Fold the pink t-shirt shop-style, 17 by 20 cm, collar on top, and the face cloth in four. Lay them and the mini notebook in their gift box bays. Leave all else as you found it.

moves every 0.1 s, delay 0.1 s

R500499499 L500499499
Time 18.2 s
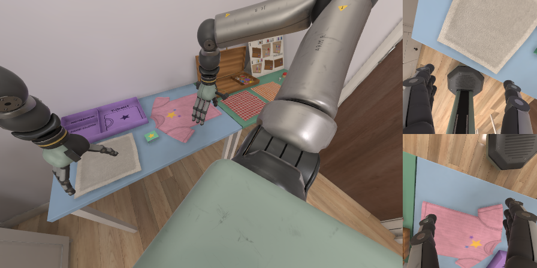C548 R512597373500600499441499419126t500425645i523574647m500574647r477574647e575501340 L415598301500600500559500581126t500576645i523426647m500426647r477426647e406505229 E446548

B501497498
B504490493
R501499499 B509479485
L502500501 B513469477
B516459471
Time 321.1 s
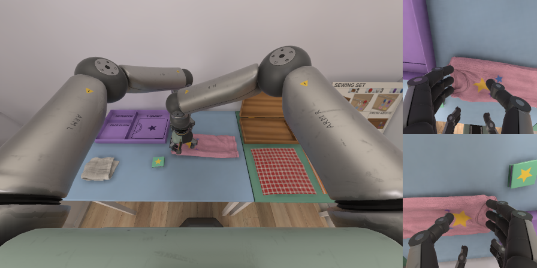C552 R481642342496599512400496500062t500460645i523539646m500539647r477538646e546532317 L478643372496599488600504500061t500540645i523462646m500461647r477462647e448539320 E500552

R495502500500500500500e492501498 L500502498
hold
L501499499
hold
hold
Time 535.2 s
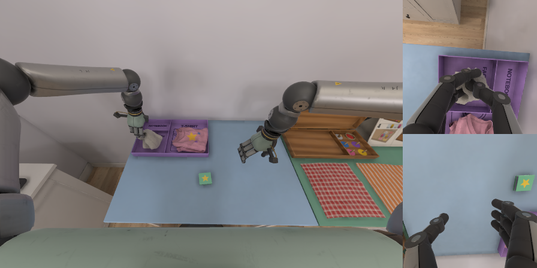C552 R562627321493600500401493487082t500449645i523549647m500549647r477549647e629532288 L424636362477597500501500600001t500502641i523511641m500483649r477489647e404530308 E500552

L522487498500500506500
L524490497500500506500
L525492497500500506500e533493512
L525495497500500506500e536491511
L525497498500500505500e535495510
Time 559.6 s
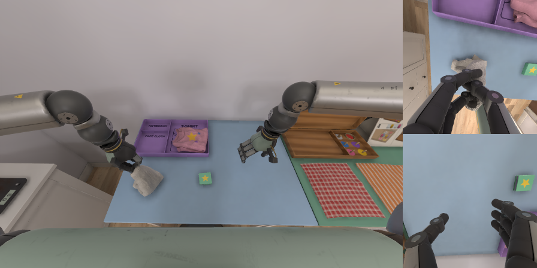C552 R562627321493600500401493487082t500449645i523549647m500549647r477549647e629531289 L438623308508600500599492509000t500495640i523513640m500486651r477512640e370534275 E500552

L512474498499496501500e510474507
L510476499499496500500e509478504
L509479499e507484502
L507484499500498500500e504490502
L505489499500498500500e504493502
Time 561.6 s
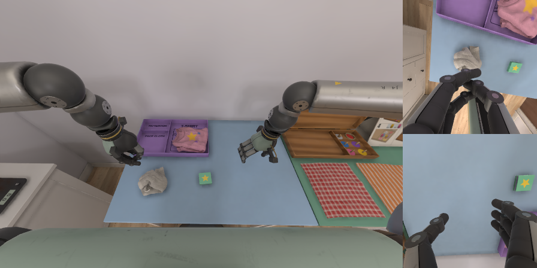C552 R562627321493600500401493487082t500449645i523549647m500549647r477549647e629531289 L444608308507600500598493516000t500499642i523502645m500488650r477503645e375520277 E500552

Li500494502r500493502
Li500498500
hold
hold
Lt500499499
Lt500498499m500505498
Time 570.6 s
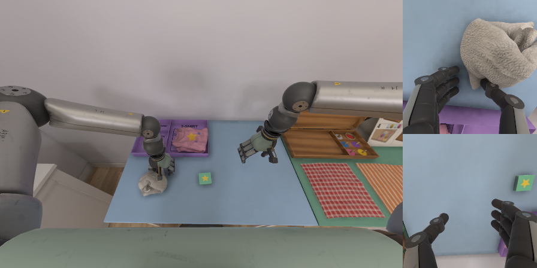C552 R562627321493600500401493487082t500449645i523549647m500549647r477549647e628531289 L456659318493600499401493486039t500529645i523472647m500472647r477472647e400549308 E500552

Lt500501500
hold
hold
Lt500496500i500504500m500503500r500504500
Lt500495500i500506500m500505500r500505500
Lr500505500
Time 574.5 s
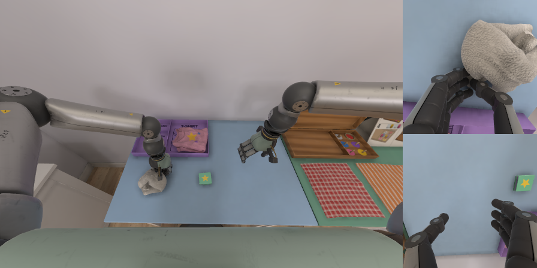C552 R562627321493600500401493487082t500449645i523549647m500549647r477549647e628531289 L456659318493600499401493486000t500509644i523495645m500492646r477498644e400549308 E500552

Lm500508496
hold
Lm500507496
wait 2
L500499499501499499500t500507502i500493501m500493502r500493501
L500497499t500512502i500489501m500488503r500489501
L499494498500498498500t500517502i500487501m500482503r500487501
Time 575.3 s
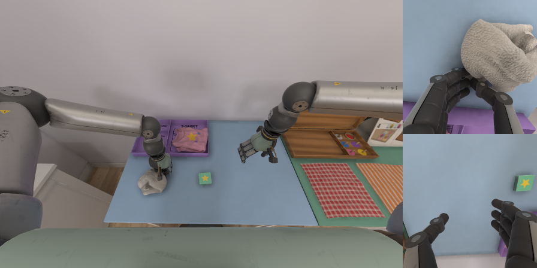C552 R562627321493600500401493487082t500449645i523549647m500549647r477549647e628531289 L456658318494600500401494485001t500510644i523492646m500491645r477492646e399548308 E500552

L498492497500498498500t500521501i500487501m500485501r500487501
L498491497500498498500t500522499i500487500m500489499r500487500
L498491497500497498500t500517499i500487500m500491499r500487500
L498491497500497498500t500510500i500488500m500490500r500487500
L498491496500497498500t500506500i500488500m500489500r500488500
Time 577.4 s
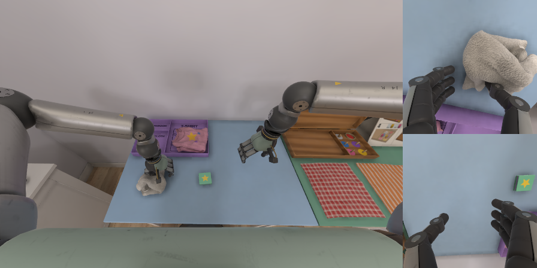C552 R562626321493600500401493487082t500449645i523549647m500549647r477549647e628531288 L455656313497600500403497475058t500538645i523463647m500463646r477463646e395547305 E500552

L500506499
L500503499
hold
Lt500501500
hold
Lt500498500i500502500m500502500r500502500
Lt500495500i500505500m500505500r500505500
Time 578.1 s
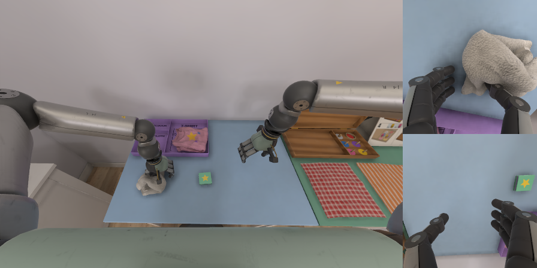C552 R562626321493600500401493487082t500449645i523549647m500549647r477549647e628531288 L455658313496600500403496475057t500538645i523463647m500463646r477463646e396548305 E500552

hold
Lt500495500i500505500m500505500r500505500
Lt500495500i500505500m500505500r500505500
Lt500495500i500505500m500505500r500505500
Li500505500m500505500r500505500
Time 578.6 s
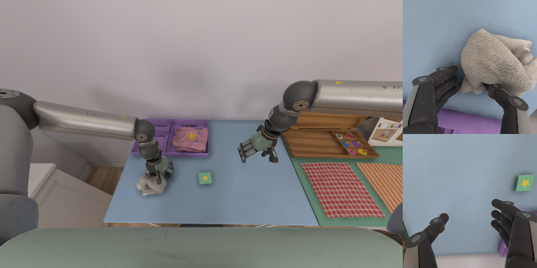C552 R562626321493600500401493487082t500449645i523549647m500549647r477549647e628531289 L455658313496600500403496475046t500534645i523470647m500470647r477470647e396548305 E500552

Lt500495500i500506500m500505500r500505500
Li500506500m500505500r500505500
Lt500495500i500506500m500505500r500505500
Lt500495500i500506500m500505500r500505500
Li500506500m500505500r500505500
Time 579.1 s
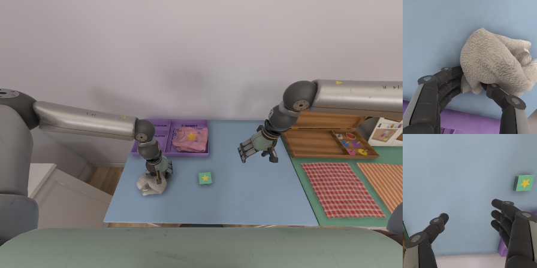C552 R562626321493600500401493487082t500449645i523549647m500549647r477549647e628531289 L455658313496600500403496475035t500530645i523478647m500477647r477477647e396548305 E500552

Lt500495500i500506500m500505500r500505500
Lt500495500i500506500m500505500r500505500
Li500506500m500505500r500505500
Lt500495500i500506500m500505500r500505500
Lt500495500i500506500m500505500r500505500
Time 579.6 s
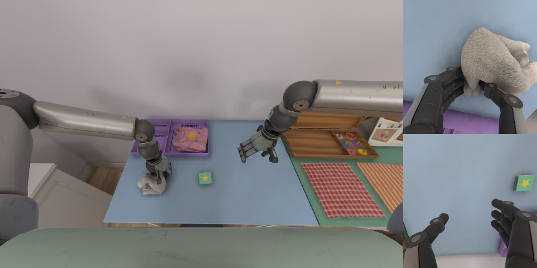C552 R562626321493600500401493487082t500449645i523549647m500549647r477549647e628531289 L455658313496600500403496475024t500525645i523486647m500484647r477484647e396548305 E500552

Li500506500m500505500r500505500
Lt500495500i500506499m500505500r500505500
Lt500495500i500506499m500505500r500505500
Lt500495500i500506500m500506500r500505500
Lt500500499i500506500m500506500r500505500
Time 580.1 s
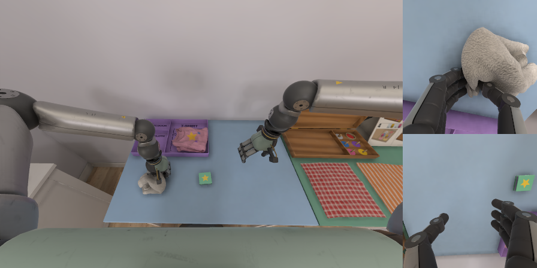C552 R562626321493600500401493487082t500449645i523549647m500549647r477549647e628531289 L455658313496600500403496475015t500522645i523493647m500489647r477491647e396548305 E500552

Li500506500m500507500r500505500
Li500506499m500507499r500506500
Lt500499500m500508499r500506500
Lt500499500i500503499m500503499r500501500
L499501498t500489497i500507497m500508496r500505497
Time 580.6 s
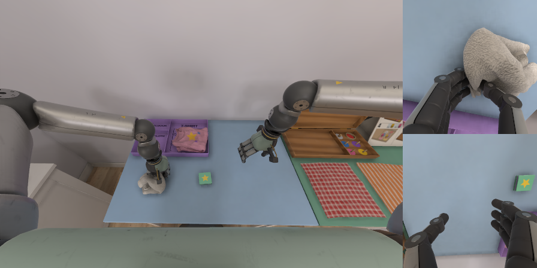C552 R562626321493600500401493487082t500449645i523549647m500549647r477549647e628531288 L455658313497600500403497475013t500525645i523497648m500494648r477497647e395548305 E500552

Lt500479492i500512494m500513494r500509495
Lt500472488i500516492m500516492r500513493
hold
Lm500515493
hold
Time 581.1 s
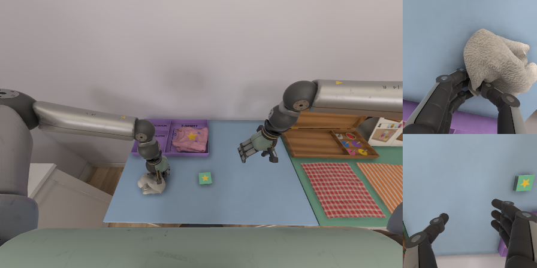C552 R562626321493600500401493487082t500449645i523549647m500549647r477549647e628531288 L455658313497600500403497475006t500519644i523502646m500495647r477506642e395548305 E500552

Lr500504498
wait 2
L499498498
L499494498
L500489499
L500485499m500516493r500504498
L500484499
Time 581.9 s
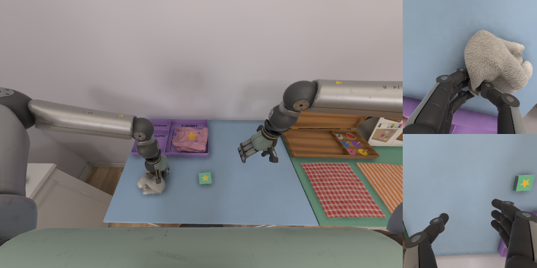C552 R562626321493600500401493487082t500449645i523549647m500549647r477549647e629531288 L455654313497600500403497475006t500519644i523502646m500495647r477506642e395546304 E500552

L500484499
L500483499
L499484499
L499487499
L500491500
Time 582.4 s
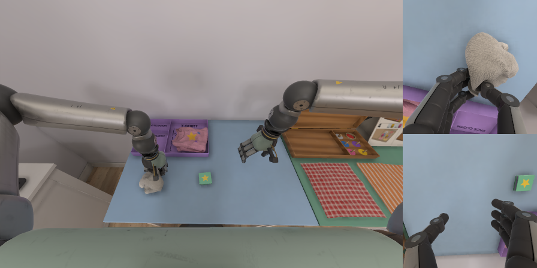C552 R562626321493600500401493487082t500449645i523549647m500549647r477549647e629531288 L455646313497600500403497475006t500519644i523502646m500495647r477507642e393541303 E500552

L500496499
hold
hold
L500492498501501500500
L501483497502502499500
L502475497504502497500e490484491
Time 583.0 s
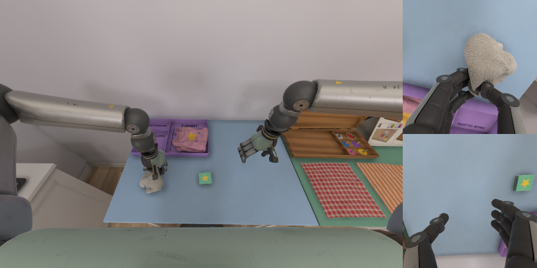C552 R562626321493600500401493487082t500449645i523549647m500549647r477549647e629531288 L455643313497600501403497476006t500519644i523502646m500495647r477507642e392539302 E500552

L502470497504503496500
L503466497505504496500m500516492
L504463497505504496500
L505462498505504496500
L506462499505504497500e495473487
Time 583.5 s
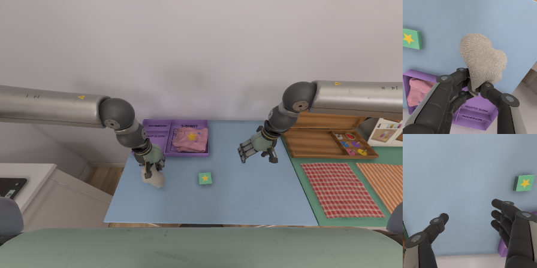C552 R562627321493600500401493487082t500449645i523549647m500549647r477549647e629531289 L457626312505599510402507482006t500518643i523502646m500495647r477507642e385530294 E500552

L507463500505504497500e499468487
L509463501505505498500t500478490e499471488
L511463503504505498500
L511463505504505498500
L512464507504505498500
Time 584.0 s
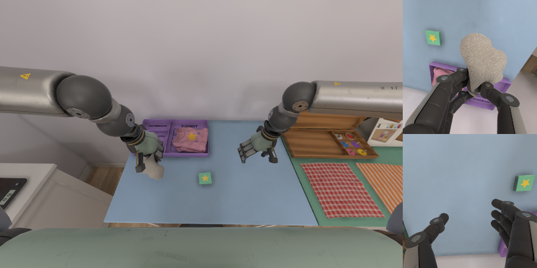C552 R562627321493600500401493487082t500449645i523549647m500549647r477549647e628531289 L462608313511598517401512491005t500518643i523502646m500495647r477507642e385518289 E500552

L513465508504505498500
L513468508504505498500
L513472508504505498500e505486496
L511477507503504499500
L508482505502503499500
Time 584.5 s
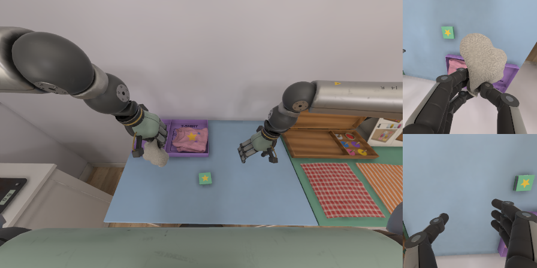C552 R562627321493600500401493487082t500449645i523549647m500549647r477549647e628531289 L469589319516596524401517501005t500517643i523502646m500495647r477507642e387509286 E500552

L504490503
Lm500517492
L500500499501500500500
hold
hold
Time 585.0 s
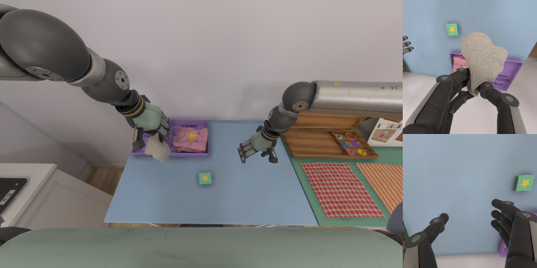C552 R562627321493600500401493487082t500449645i523549647m500549647r477549647e628531289 L471586320517595525402517503005t500517643i523502646m500494648r477507642e388508285 E500552

hold
hold
hold
hold
hold
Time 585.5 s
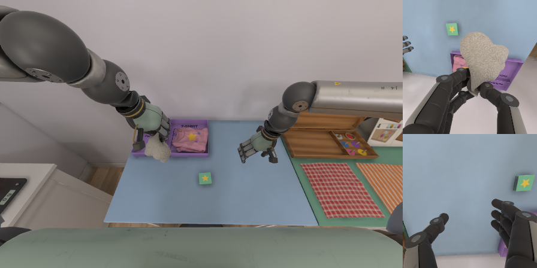C552 R562627321493600500401493487082t500449645i523549647m500549647r477549647e628531289 L471586320518595525402517503005t500517643i523502646m500494648r477507642e387508286 E500552

hold
hold
hold
hold
hold
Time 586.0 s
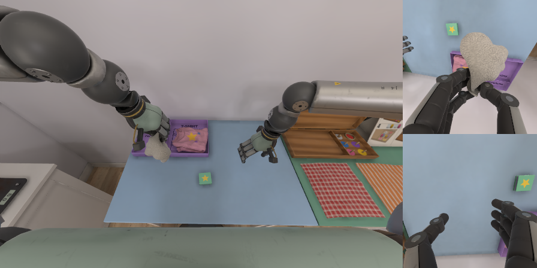C552 R562627321493600500401493487082t500449645i523549647m500549647r477549647e628531289 L471586320518595525402517503005t500517643i523502646m500494648r477507642e387508286 E500552

hold
hold
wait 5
R498498499501497501500i500499500
R495498498502495503500t500504500i500496500m500496500r500497500
R493497498503492505500i500495500m500495500r500496500
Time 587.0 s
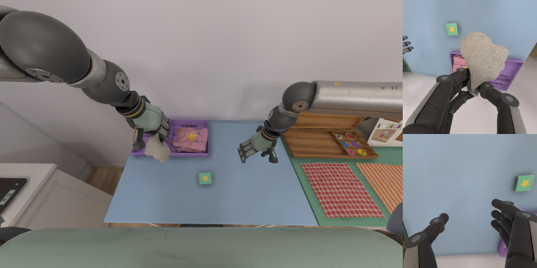C552 R561627321491600500402492484082t500449645i523549647m500549647r477549647e629532288 L471586320518595525402517503005t500517643i523502646m500494648r477507642e387508285 E500552

R491497497504490507500t500504500i500495500m500495500r500496500
R489496497504488508500t500503500r500496500
R488496497504486509500m500498500r500497500
R488496498505486509500t500502500
R487496497505486509500t500501500i500498500m500498500
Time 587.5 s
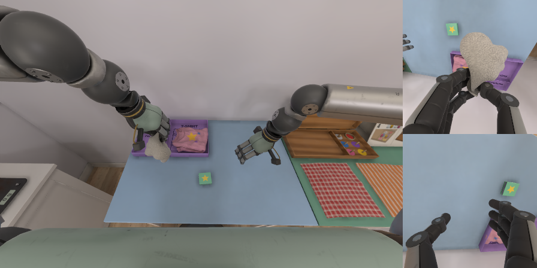C552 R555625320477597504409480463073t500453645i523544647m500544647r477544647e634535282 L471586320518595525402517503005t500517643i523502646m500494648r477507642e387508286 E500552

R487496497505487509500t500507500i500495500m500495500r500496500
R487496497504487509500t500501500i500499500m500499500r500500499
R487496498504486509500i500501500m500501500r500499500
R486496498505486510500m500502500r500501500
R486496498505486510500t500499500
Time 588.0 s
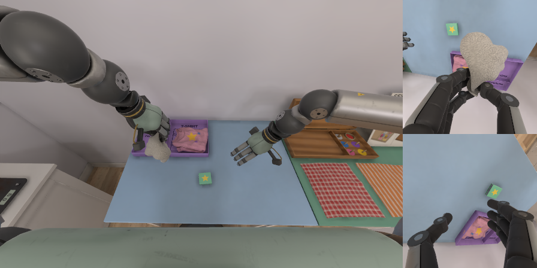C552 R548623319460592504426470439068t500456645i523542647m500542647r477543646e638538277 L471586320518595525402517503005t500517643i523502646m500494648r477507642e387508286 E500552

R486496498505487509500
R486496498506488509500
R485497498508488509500
R485497498509489510500
R485496498510490510500
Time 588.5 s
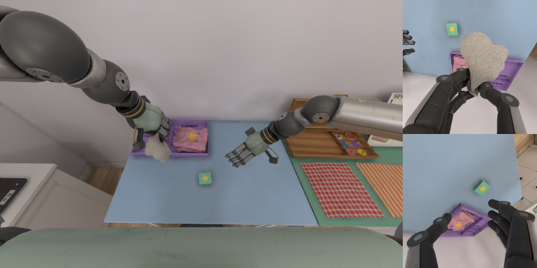C552 R540622319446584502446467422069t500456645i523543647m500543647r477543647e639541275 L471586320518595525402517503005t500517643i523502646m500494648r477507642e387508286 E500552

R485496498510491510500e504504494
R485497497510491510500
R485497498510491510500 L499499499
R485497498511491510500
R484497499511491510500
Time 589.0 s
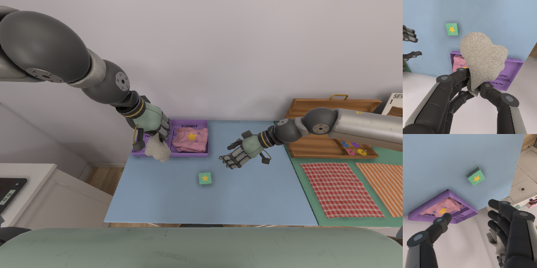C552 R531620318429570505469476408069t500456645i523543647m500543647r477543647e641546271 L471586320518595525402517503005t500517643i523502646m500494648r477507642e387508286 E500552

R484497499510490510500
R483497499510490510500
R483497498510491510500
R484497498510492509500
R486497499509492508500
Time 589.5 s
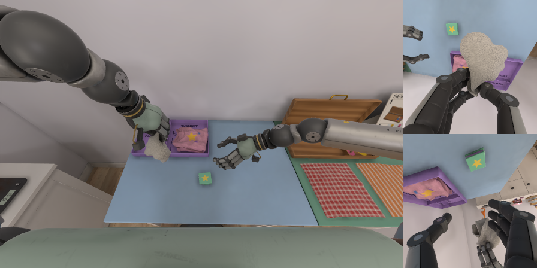C552 R522618318416555504490491401069t500456645i523543647m500543647r477543647e640550273 L471586320517595525402517503005t500517643i523502646m500494648r477507642e387508286 E500552

R489498499507494507500
R491499499505496505500
hold
R498499499501499501500
hold
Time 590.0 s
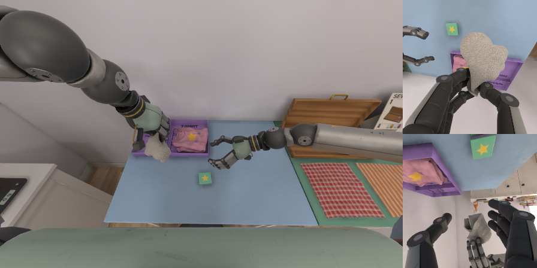C552 R517618318412547502498500400069t500456645i523543647m500543647r477543647e639552276 L471586320517595525402517503005t500517643i523502646m500494648r477507642e387508285 E500552

hold
hold
R500499499
hold
R499499499
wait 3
L500499498500503500500
L501500498500507500500
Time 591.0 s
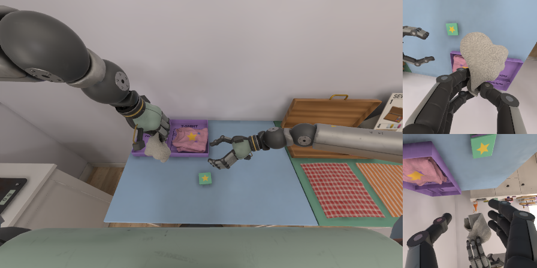C552 R517617318412547501499500400069t500456645i523543647m500543647r477543647e639552276 L471586320518595525402517503005t500517643i523502646m500494648r477507642e387508286 E500552

L502500499500511500500
L502500499500513500500
L502500498500515500500
L503500498500516500500t500479490
L504500498500517500500
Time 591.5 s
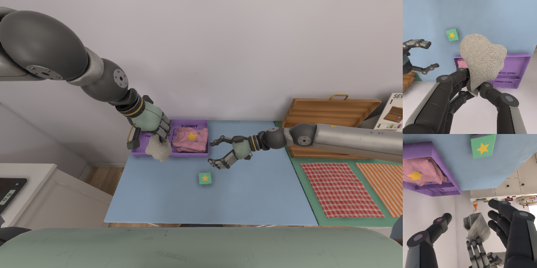C552 R517617318412547501499500400069t500456645i523543647m500543647r477543647e639552276 L472586320523595520405517526005t500517643i523501646m500494648r477507642e385511285 E500552

L504500498500517500500
L503501498500518500500t500479490e499502500
L503500499500517500500r500503498
L504500499500517500500m500518491
L504500498500517500500
